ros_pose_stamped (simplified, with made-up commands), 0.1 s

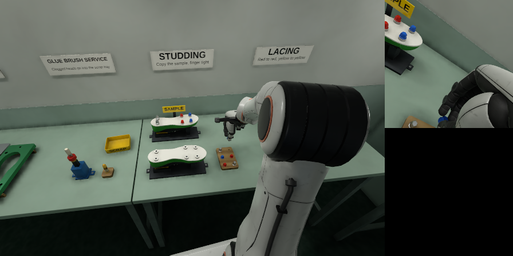R 613 -192 127, 0 -1 -100, 98 -22 0, 4, tips 22 55 177, 34 83 177, 9 78 178, -14 58 86, -30 57 77. Base. Camera 23 137 761, 73 -17 -67, -22 -97 0
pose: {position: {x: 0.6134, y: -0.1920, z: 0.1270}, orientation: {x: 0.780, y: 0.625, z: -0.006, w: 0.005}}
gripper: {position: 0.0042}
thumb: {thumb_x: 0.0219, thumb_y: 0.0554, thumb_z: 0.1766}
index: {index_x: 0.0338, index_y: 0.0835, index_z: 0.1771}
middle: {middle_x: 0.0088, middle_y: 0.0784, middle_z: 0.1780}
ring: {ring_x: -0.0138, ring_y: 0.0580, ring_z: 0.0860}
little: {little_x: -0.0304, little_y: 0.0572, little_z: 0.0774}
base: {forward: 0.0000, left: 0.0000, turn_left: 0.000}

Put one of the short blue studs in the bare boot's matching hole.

pose: {position: {x: 0.6127, y: -0.1854, z: 0.1413}, orientation: {x: 0.726, y: 0.688, z: -0.002, w: 0.002}}
gripper: {position: 0.0000}
thumb: {thumb_x: 0.0204, thumb_y: 0.0584, thumb_z: 0.1756}
index: {index_x: 0.0338, index_y: 0.0832, index_z: 0.1771}
middle: {middle_x: 0.0087, middle_y: 0.0750, middle_z: 0.1764}
ring: {ring_x: -0.0140, ring_y: 0.0582, ring_z: 0.0859}
little: {little_x: -0.0299, little_y: 0.0572, little_z: 0.0771}
base: {forward: -0.0001, left: -0.0001, turn_left: 0.000}
